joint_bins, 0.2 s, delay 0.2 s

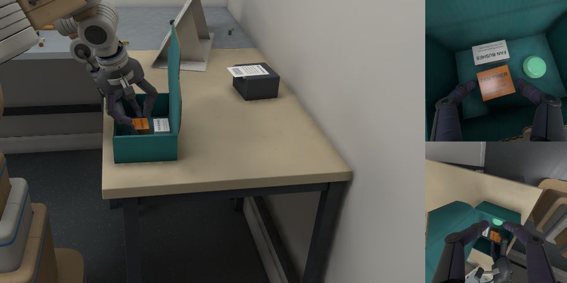R joints 127 30 -103 105 -68 17 -23, 453 -156 151, 26 24 -93, -94 -17 -31, 26, tips 0 -21 146, 0 21 147. L joints 120 -6 -118 101 -59 -8 -85, 453 28 29, 46 -8 -88, -18 -98 -1, 72, tips 0 45 146, 0 -44 147. Torso joints 373. Base. Camera 446 -1065 636, 16 84 -52, 99 -16 5

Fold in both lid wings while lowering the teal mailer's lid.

128 128 128 128 128 128 128 52 128 128 128 128 128 128 141 132 137 127 122 143 125 146 128 128 128 128 128 128 128 128 128 128
